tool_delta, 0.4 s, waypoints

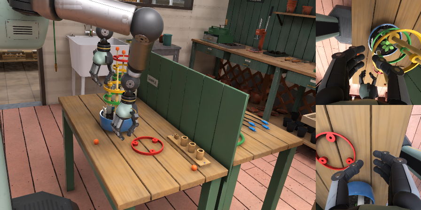R -90 551 994, -4 100 -4, -84 -6 -54, 23, tips 0 -21 145, 23 20 147, 0 20 147, -23 20 146. L -228 389 1193, -3 100 -1, 84 3 54, 17, tips 0 18 145, 23 -17 146, 0 -17 147, -23 -17 146. Base. Camera 1363, 4 38 93, 100 -10 0

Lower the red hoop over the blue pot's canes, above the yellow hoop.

R529450541505499460501t500500500i500500500m500499500r500500500 L535471496498500500501t500500500i500500500m500501500r500500500 B500500500
